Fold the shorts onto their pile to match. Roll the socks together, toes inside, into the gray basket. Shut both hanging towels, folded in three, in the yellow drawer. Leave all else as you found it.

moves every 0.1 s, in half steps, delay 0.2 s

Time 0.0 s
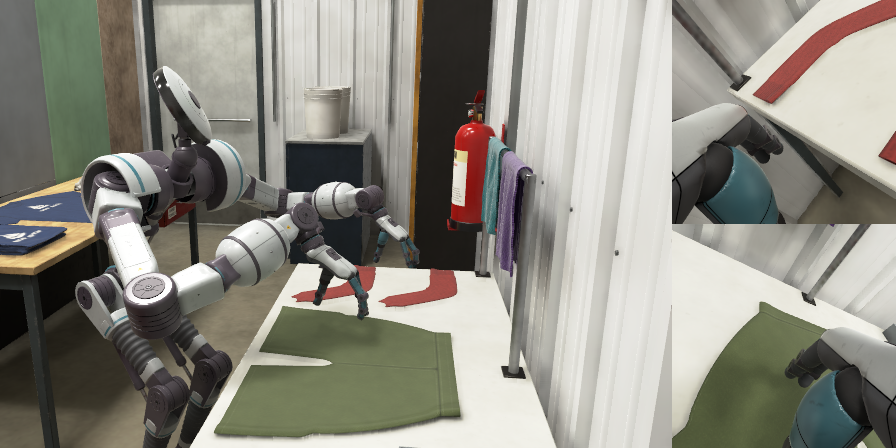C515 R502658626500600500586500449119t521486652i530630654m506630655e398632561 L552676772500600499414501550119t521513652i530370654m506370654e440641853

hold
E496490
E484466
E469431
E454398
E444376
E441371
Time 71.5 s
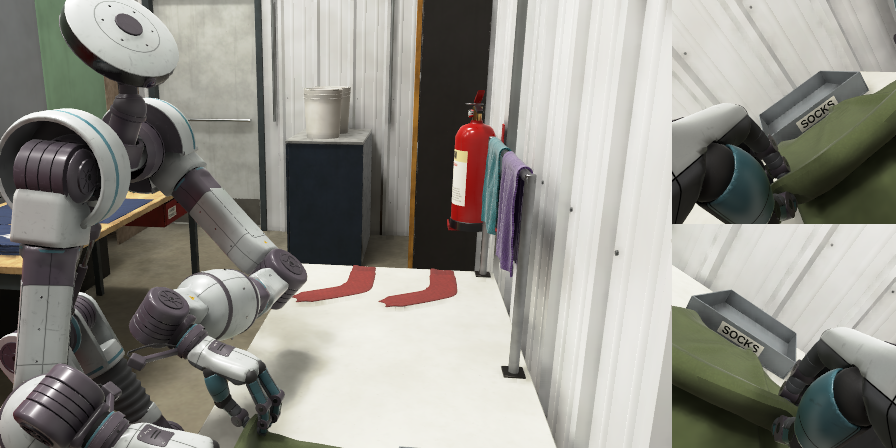C515 R458651421533594496593466488003t521551651i529574654m506573654e359667499 L465651478533594491409534524003t523450651i530426654m506426653e464629596

R498500501 L498500501
R491506501e480498502 L491504501500502500500e489514505
R485512503e459496497 L485510503e476528507
R480516502e443494496 L478516503e469536507
R475518503e453496503 L473520504500502500500e470534506
R471520501 L471520503e464538508
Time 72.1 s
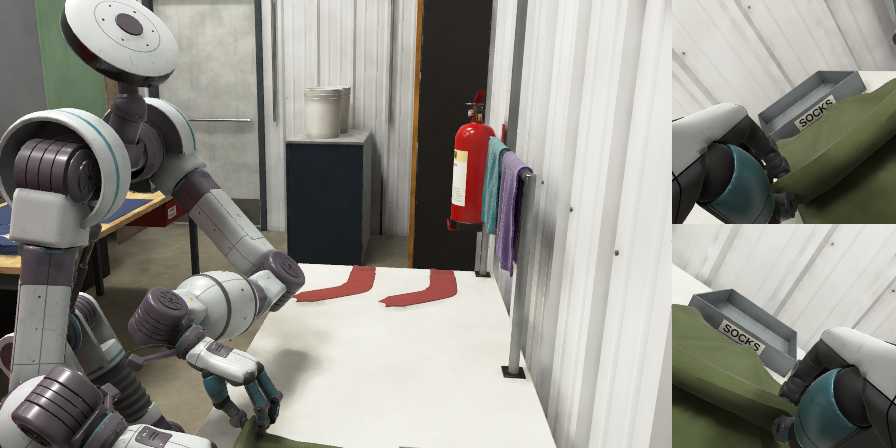C515 R457652421533594496593467488003t521551651i529574654m506573654e355667498 L464652478533594491409534525003t523450651i530426654m506426653e461631597

R470520502 L470520506499502498500e459540511
R472518502e450492505 L470518506499504498500e464534511
R472516502e435484494 L472516505e465532510
R474514501e447488498 L476514504e466530507
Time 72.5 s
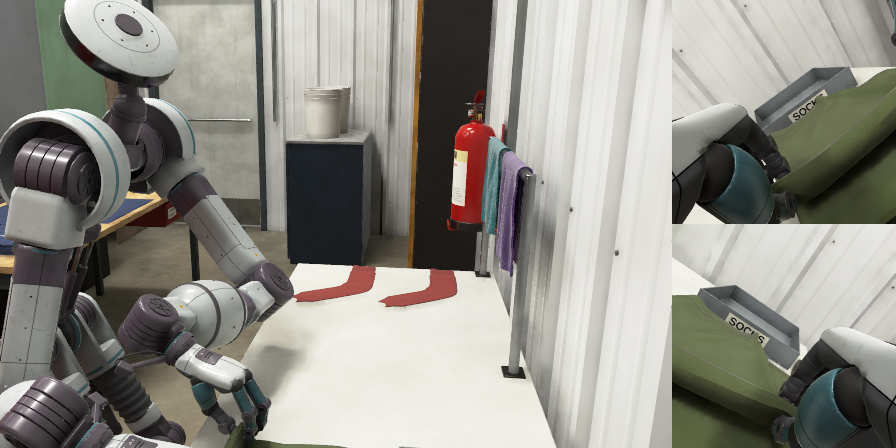C515 R451656422533594496593466488003t522551651i529574654m506573654e347666500 L458656479533594491410534526003t523450651i530426654m506426653e454639598

R481510501 L480510502500502500500e470526506
R491504501 Lt502475489
L497502502
L501500502
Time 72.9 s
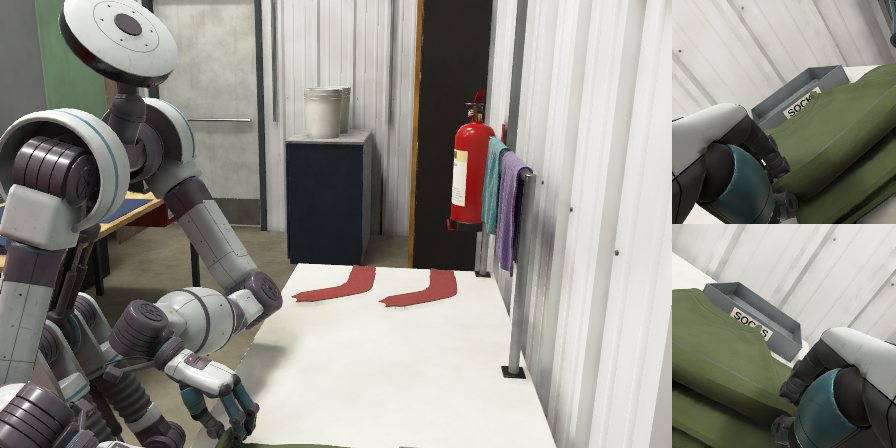C515 R446659422534594496593466488003t522551651i529574654m506573654e338664500 L453659480533594490410534527003t523450651i530426654m506427653e447645600

hold
hold
Rt503520492i501483494m500493496 L500500500502500503500t501481492i499516494m501505497
R502498499501500504500t501500499i501498498m500504499 L500498500502500506500t500500499i500502498m500495500
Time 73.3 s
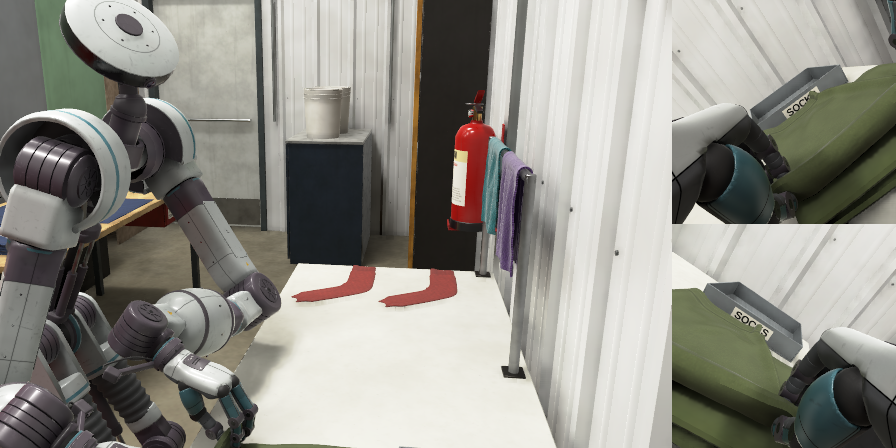C515 R446659422533594496593466488003t522551651i529574654m506573654e337664501 L453660480533594490410534528003t523450651i530425654m506427653e447645600

R502498499501500509500t500481502i501511500m500514500 L500498500501500509500t498519502i500489500m500486501
R500498500501500512500t499476502i500515500m500516500 L500498500501500509500t498523503i500486501m500485502
R500498500501500509500t499477502i500515501 L500498500504500509500t499523502i500485501m500489501
R500498500501500509500t500490500i500506500 L500498500504500509500t500510501i500494501m500496501
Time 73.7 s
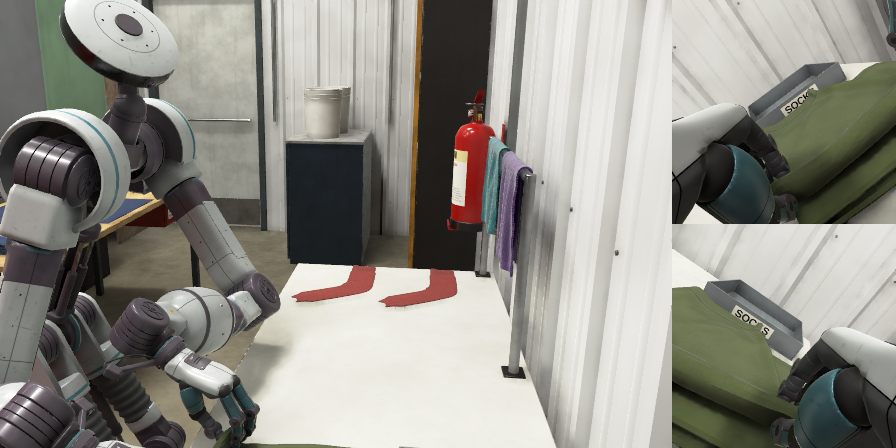C515 R446659422531595496594469488012t522545652i530577654m506578654e338664499 L453659480530595491409531528013t522455651i530423653m506421653e446646600

R500498500501498509500t500498500i500501500m500501500 L500498500504500509500t500502500i500499500m500499500
R498498501501500509500 L498500501501500509500t500498500
R498498501501500509500t500501500 L497498499501500509500
R498500501501500509500t500501500 L497500499504500509500
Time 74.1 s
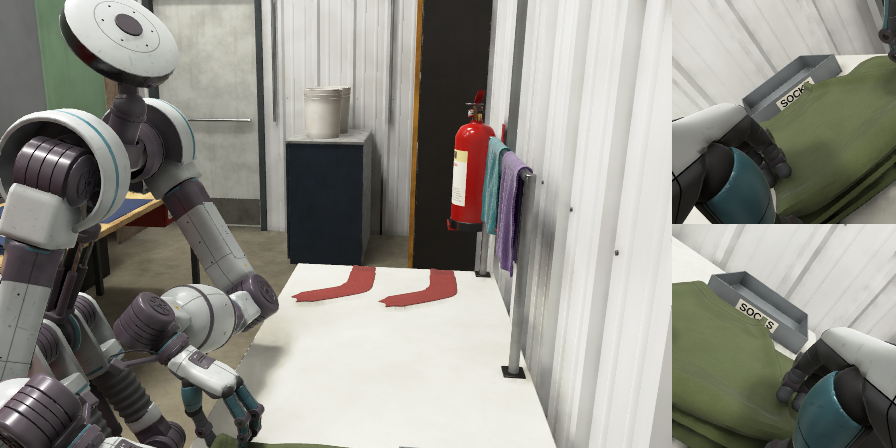C515 R446659422524597497596475488044t521525653i530590654m506590654e337663495 L453659480523597493407524529044t521475653i530410655m506410655e445646599

R497498499501500512500 L497498499504500509500e504492492
R494500499502500513500 L496498501504500512500e513488494
R491498501501500516500 L493496500505500514500e514486493
R487500502501500516500 L487498502506500515500e510488490
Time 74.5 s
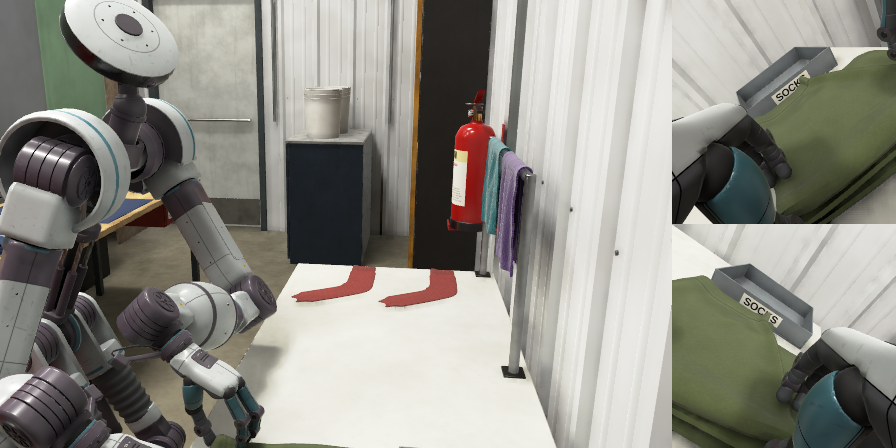C515 R445659422518598498598482487043t521526653i530590654m506590654e337661491 L452659480517598495406517529042t521473653i530410655m506410655e445646598

R484496501501500516500 L484498501503500515500e510488490
R482498503503500515500 L481498501503500515500e510490490
R485498503503500515500 L484498501504500517500e510490490
R488498501501500516500 L488496501506500515500e510486490
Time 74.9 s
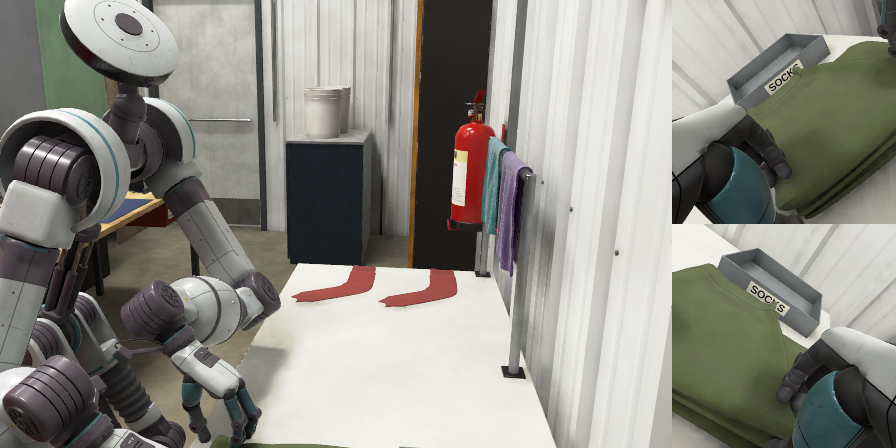C515 R442659422507600499599493487043t521526653i530590654m506590654e336659485 L449659481507600498405507530042t521473653i530410655m506410655e447643597

R493494500502498513500 L493492500505502514500e514484493
R496486501501496512500 L497486499504504512500e520480494
R499478503502494510500 L499478503504504509500e530474494
R502470503501492509500 L501470502503504508500e541462493
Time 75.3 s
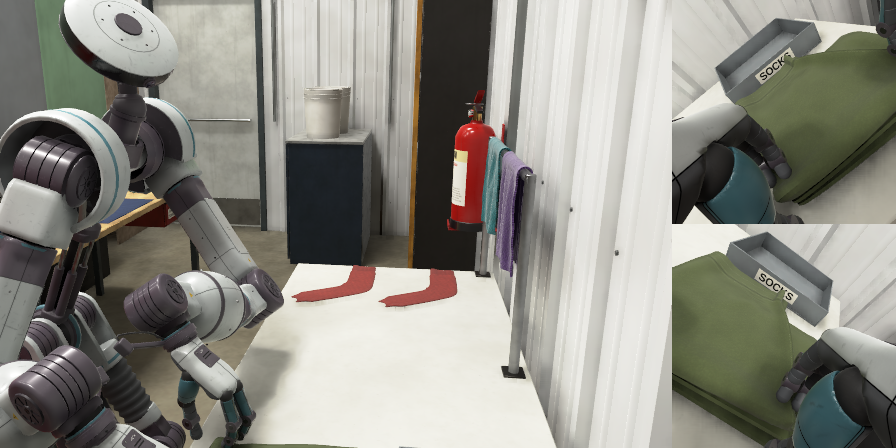C515 R439658423497600500599503488043t521526653i530590654m506590654e335656480 L446658481497600501405497530042t521473653i530410655m506410655e450641595

R503468505502492506500 L502468503502504506500e548456496
R506468505501492504500 L506468505i500501500e549452500
R513468508499494503500 L511468509502502503500e551450503
R521468510501494502500 L519466514501504502500e553446510
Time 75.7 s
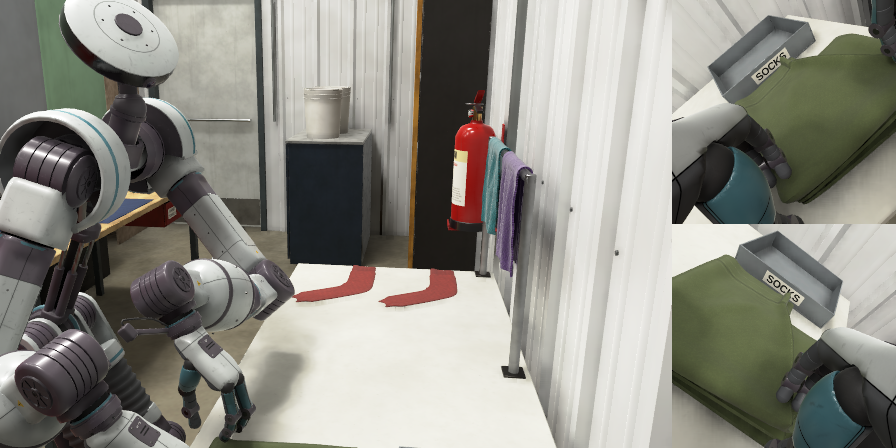C515 R439653424491600501599509493043t521526653i530590654m506590654e337653473 L446653481491600503406491533042t521473653i530410655m506410655e457634594

R532468514500492500500 L529468517e556444517
R543464516500492500500e512468448 L535464519e558440523
R553464520500494500500e513460438 L540464523499502503500e564430529
R558462521502494499500 L545462527500504500500e569418537
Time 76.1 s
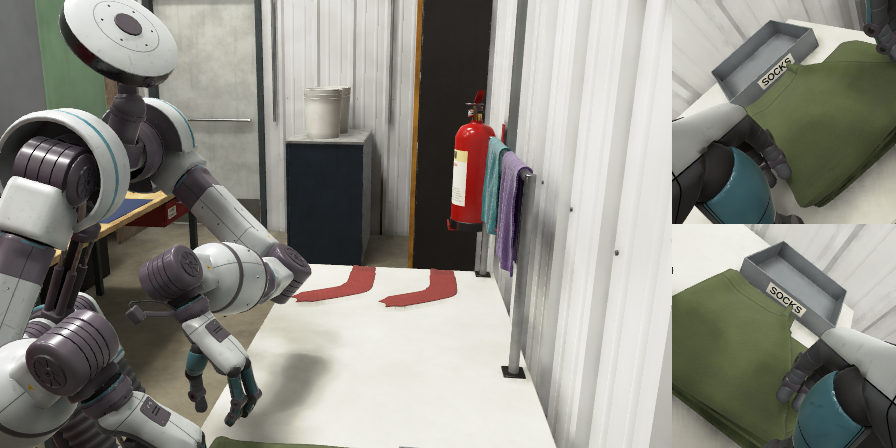C515 R443646425490599500599510498043t521526653i530590654m506590654e341650467 L449646484491600504407490535042t521473653i530411655m506410655e468623595

R564462526502492499500 L552460530500504500500e572404540
R570460527500492500500 L556460532e568398545
R553470520 L544470525499502503500e547424536
L521484512e523464518
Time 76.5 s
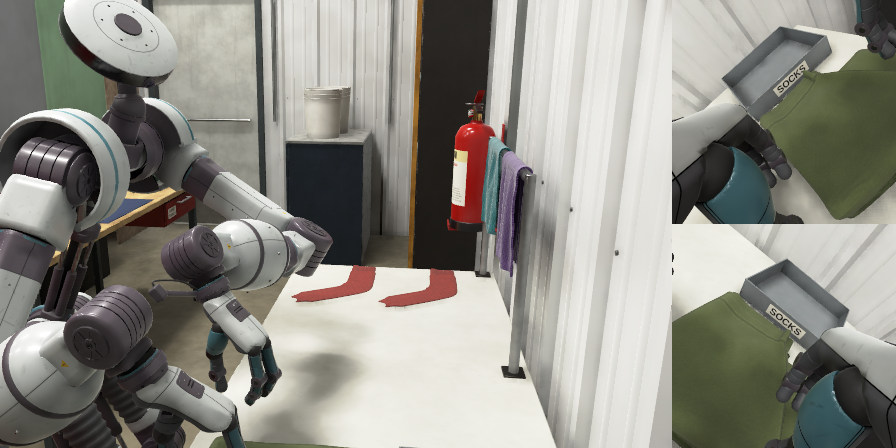C515 R454639430490599500599510502043t521526653i530590654m506590654e347644456 L458639489491600504408490537042t521473653i530411655m506410655e481607602

R503498501
hold
hold
hold
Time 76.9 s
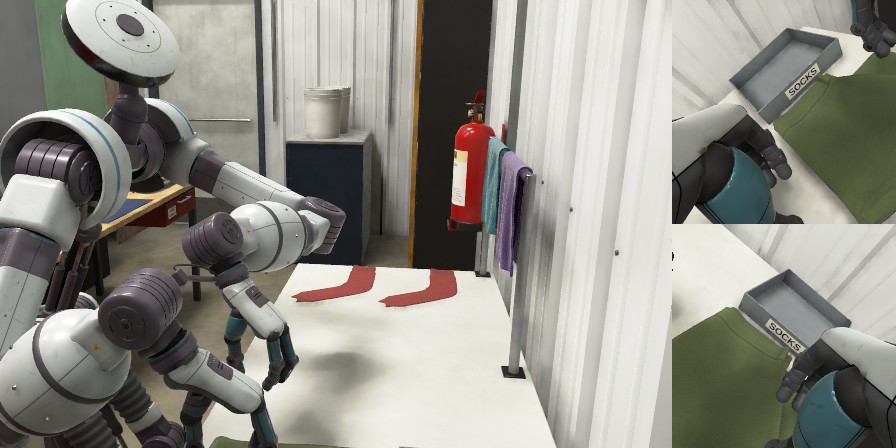C515 R461635432489599499599511504043t521526653i530590654m506590654e353642452 L464635492490599504408489538042t521473653i530411655m506410655e488597607

L503502501
R503502501 L503502501
R503502501 L503502501
hold
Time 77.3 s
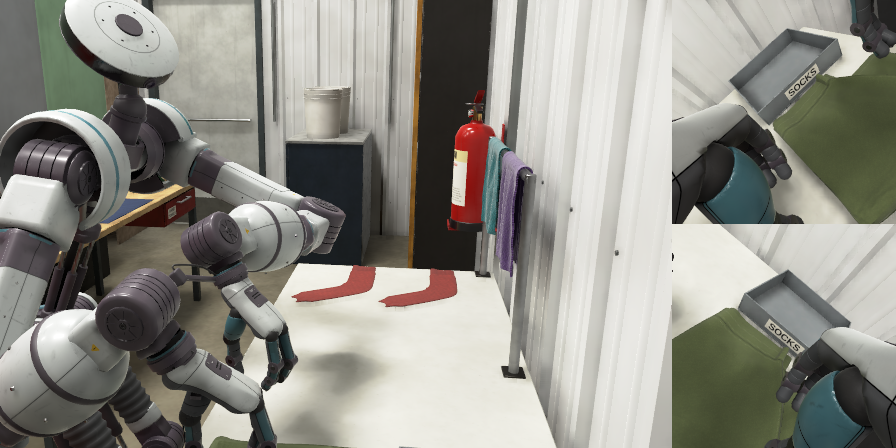C515 R461635432489599499599511504043t521526653i530590654m506590654e353642452 L464635492490599504408489538042t521473653i530411655m506410655e488597606

hold
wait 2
B500502499
B499504499
B498507499
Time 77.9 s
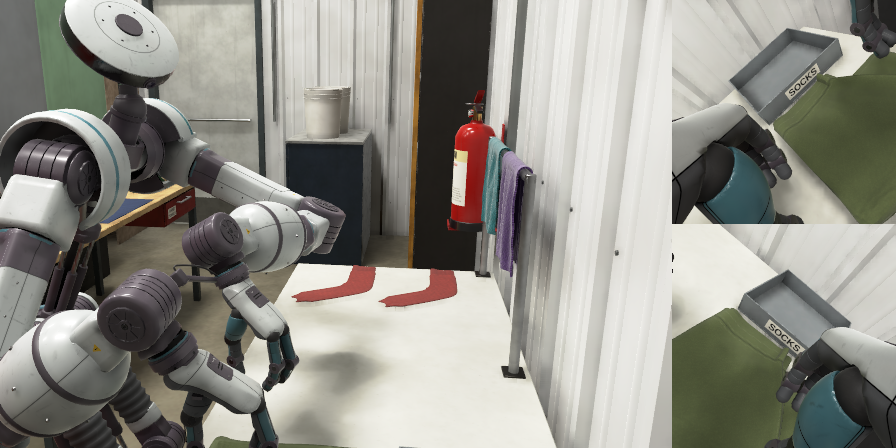C515 R461635432489599499599511504043t521526653i530590654m506590654e354642452 L464635492490599504408489538042t521473653i530411655m506410655e488597607

B498509499
B498511498
B497513497
B497515496
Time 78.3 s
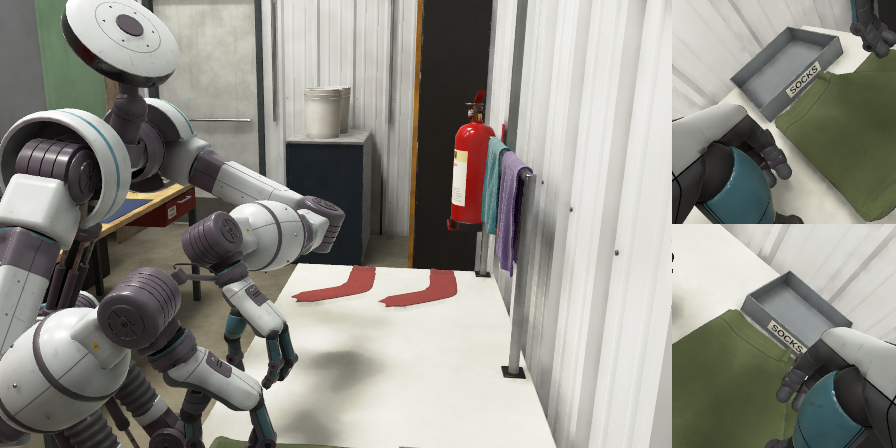C515 R460635435489599499599511504043t521526653i530590654m506590654e353642455 L463635495490599504408489538042t521473653i530411655m506410655e487597609

B497517496
B496519496
B495521496
B495523495
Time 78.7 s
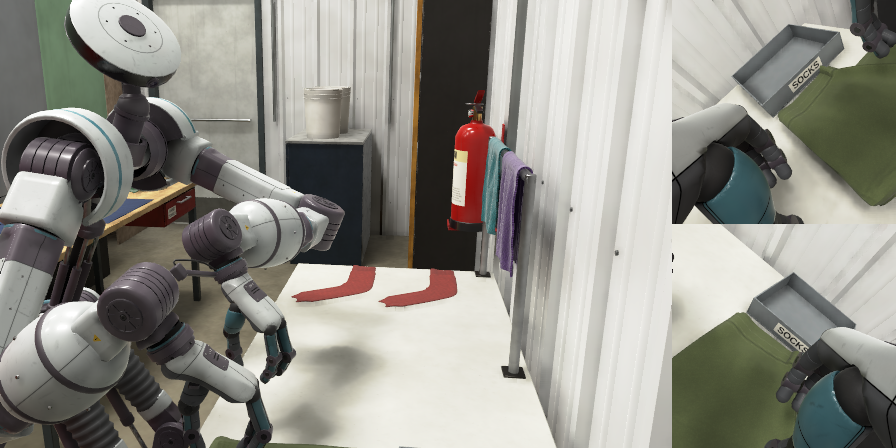C515 R458635440489599500599511503043t521526653i530590654m506590654e351642461 L462635500490599504409489539042t521473653i530411655m506410655e487597613

B495524494
B495526494
B494528494
B494530494
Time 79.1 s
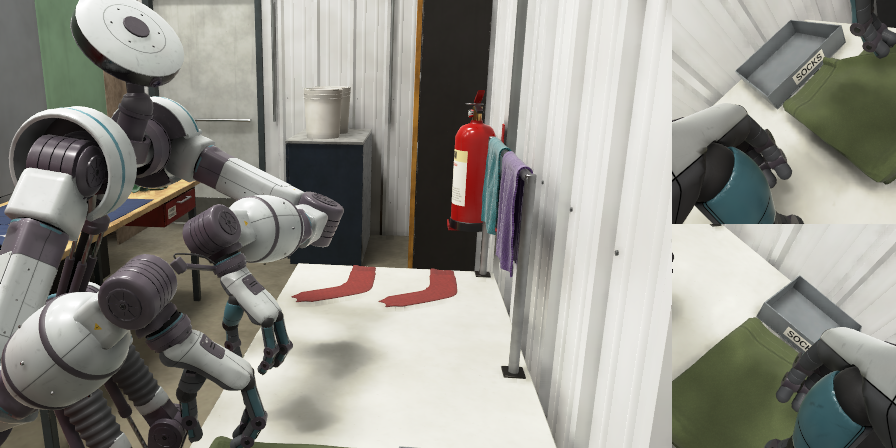C515 R455635448489599500599511501043t521526653i530590654m506590654e349642470 L460635508490599504409489540042t521473653i530411655m506410655e487597621

B493532493
B493533493
B493534493
B493536492
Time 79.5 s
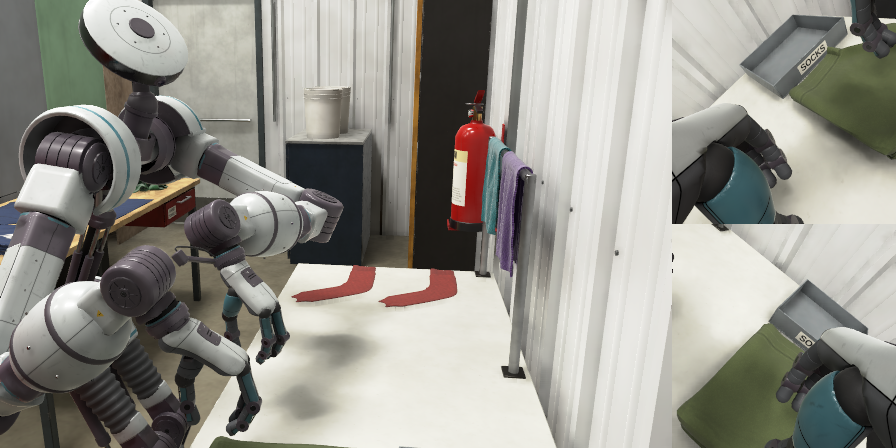C515 R452635459489599500599511500043t521526653i530590654m506590654e346642482 L457635519490599504410489542042t521473653i530411655m506410655e487597631

B492537492
B492538492
B492539492
B492540491
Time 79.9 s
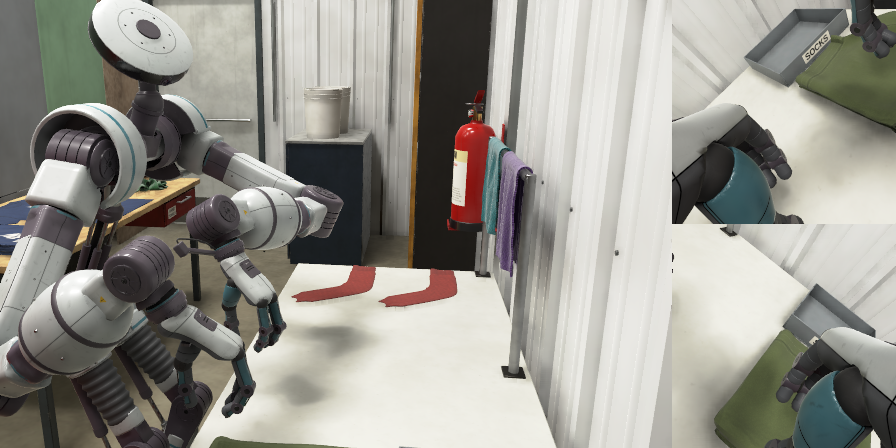C515 R448635472489599500599511498043t521526653i530590654m506590654e342642497 L455635531490599504411489544042t521473653i530411655m506410655e486597643

B491541491
B491542491
B491543491
B491543491
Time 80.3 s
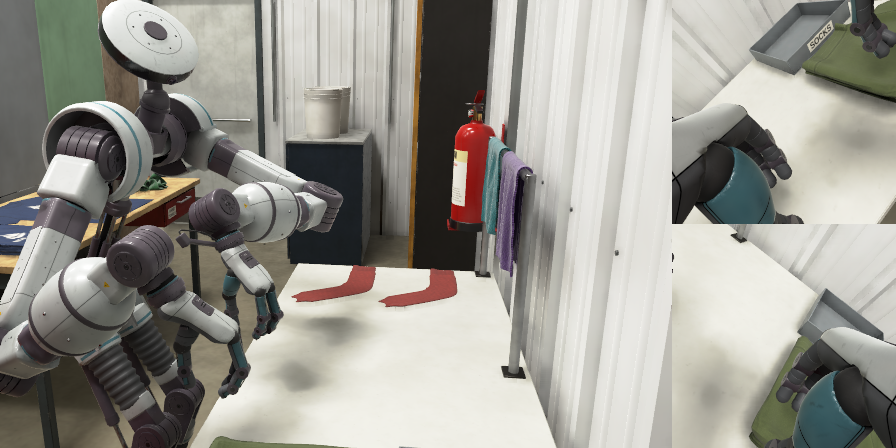C515 R444635486489599500599511495043t521526653i530590654m506590654e339642514 L452635546490599505412489546042t521473653i530411655m506410655e486597656

B491543491
B491543490
B491544490
B491544490
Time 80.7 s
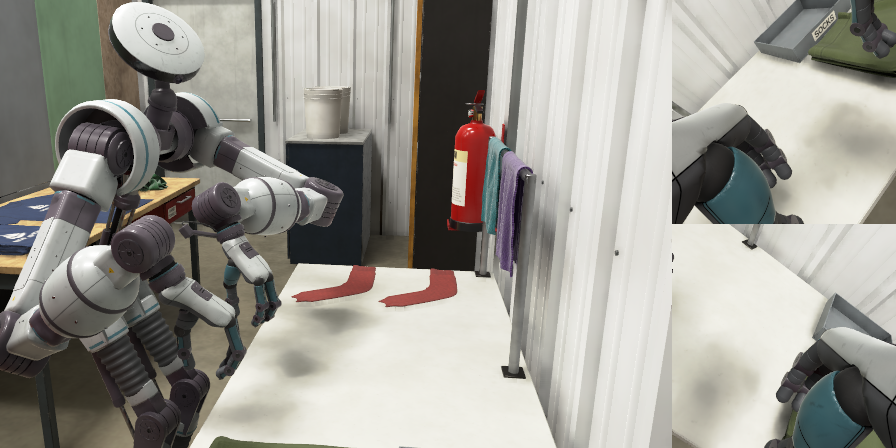C515 R440635502489599501599511493043t521526653i530590654m506590654e336642532 L450635561491599505413489548042t521473653i530411655m506410655e487597670

B491544491
B491544491
B491544491
B491543490
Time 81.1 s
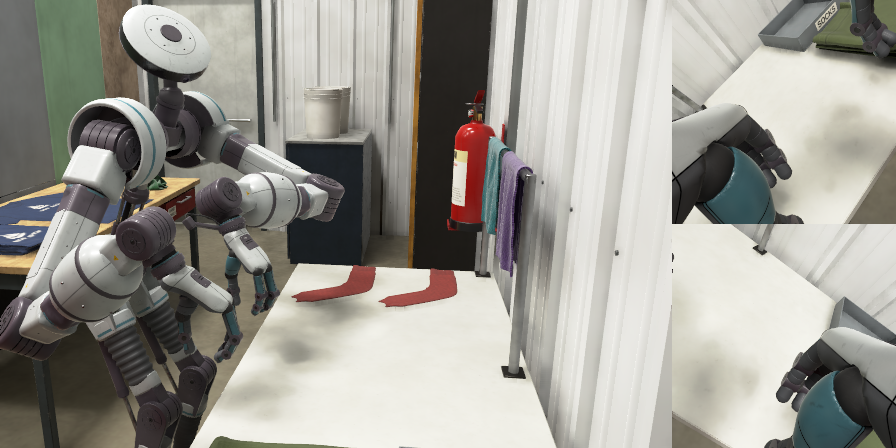C515 R436635518489599501599511490043t521526653i530590654m506590654e333642551 L448635577491599505414489551042t521473653i530411655m506410655e488597685

B491543490
B491542491
B492542491
B492541491
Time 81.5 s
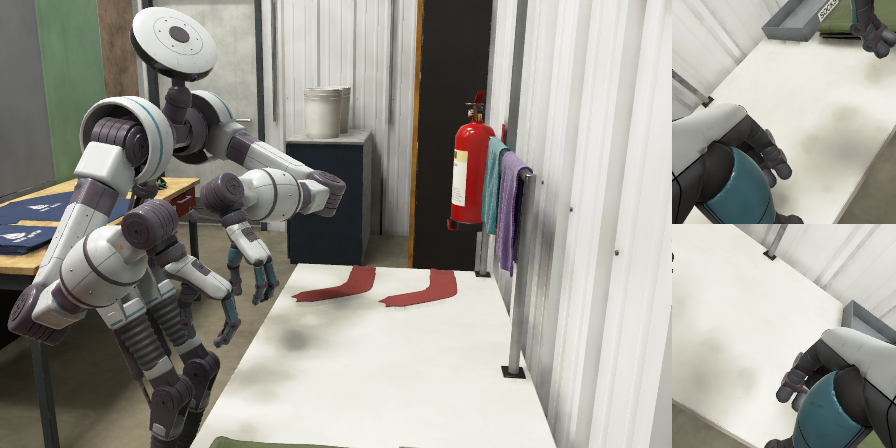C515 R433635534489599501599511487043t521526653i530590654m506590654e331642570 L446635592491599505416489553042t521473653i530411655m506410655e489597699

B492540491
B492539492
B492538492
B492537492
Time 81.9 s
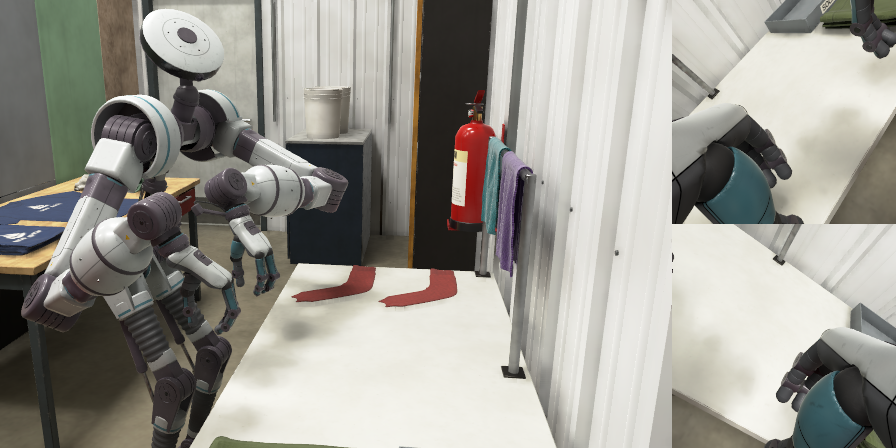C515 R431635549489599501598511485043t521526653i530590654m506590654e329642587 L445635607491599506417489555042t521473653i530411655m506410655e491597713

B492535492
B493534493
B493533493
B494531493
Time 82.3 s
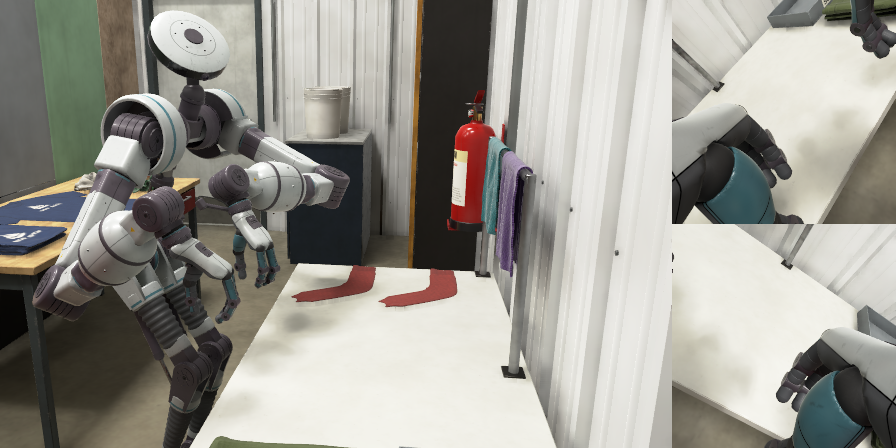C515 R429635562489599502598511483043t521526653i530590654m506590654e328642603 L444635620491599506418489557042t521473653i530411655m506410655e492597725

B494529494
B494528494
B494527494
B495525494
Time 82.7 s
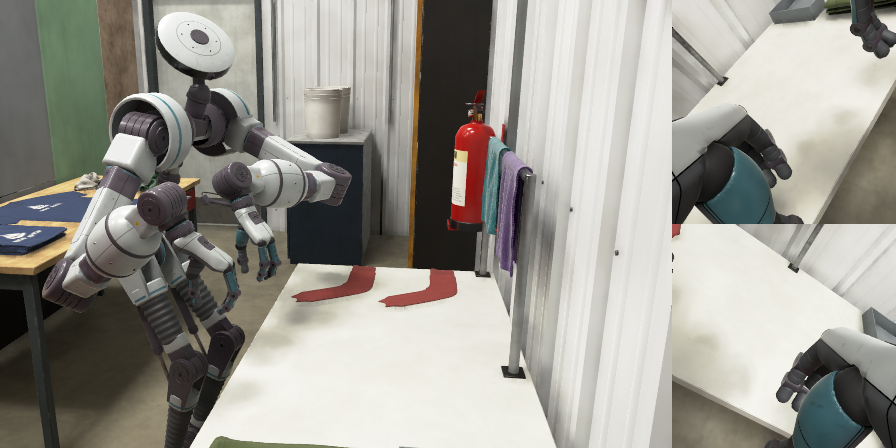C515 R427635574490599502598511481043t521526653i530590654m506590654e327642617 L444635631491599506419489558042t521473653i530411655m506410655e494597736

B495522495
B496520496
B496519496
B497517497
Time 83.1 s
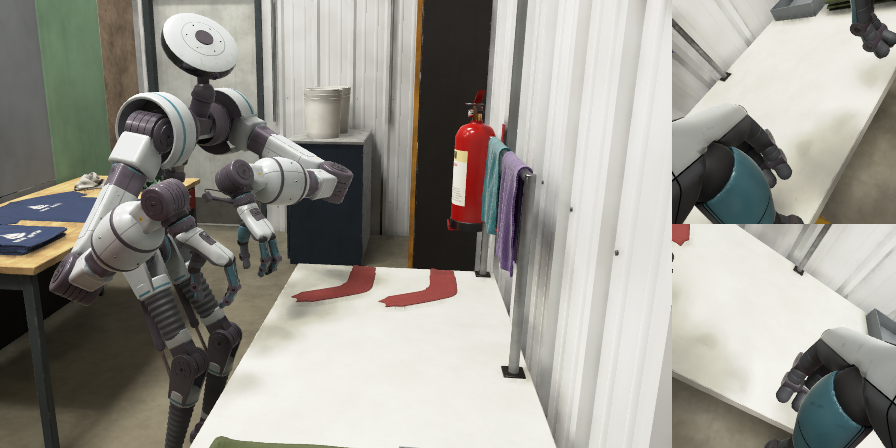C515 R426635583490599502597511479043t521526653i530590654m506590654e327642628 L444635640491599506420489560042t521473653i530411655m506410655e495597744

B497515497
B497512498
B497510497
B498508498
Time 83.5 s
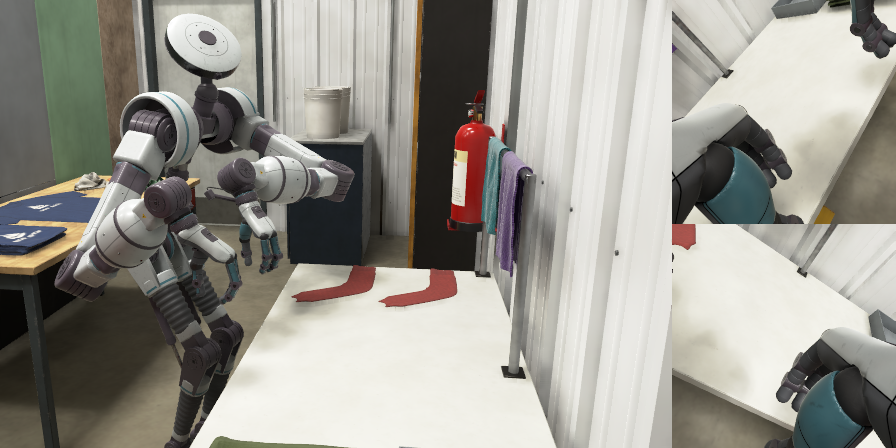C515 R426635589490599502597511478043t521526653i530590654m506590654e327642635 L444635646491599506421489560042t521473653i530411655m506410655e497597750

B499506498
B499504500
hold
hold
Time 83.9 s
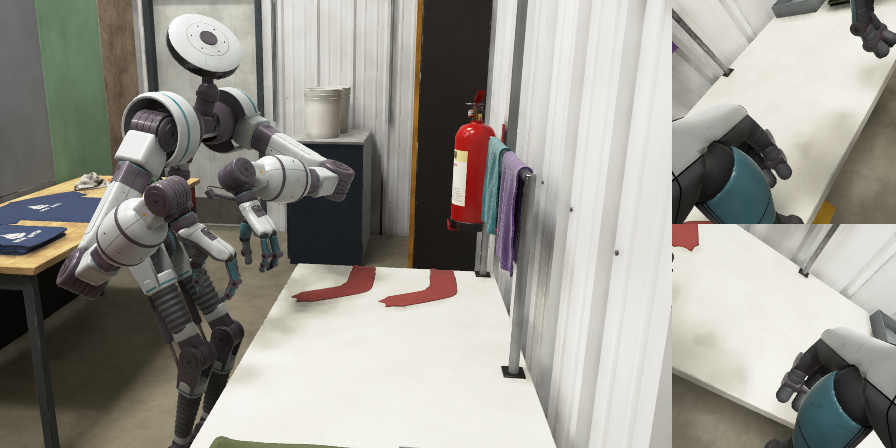C515 R425635591490599502597511478043t521526653i530590654m506590654e327642639 L444635649491599506421489561042t521473653i530411655m506410655e497597753

hold
E501500
E516501
E544503
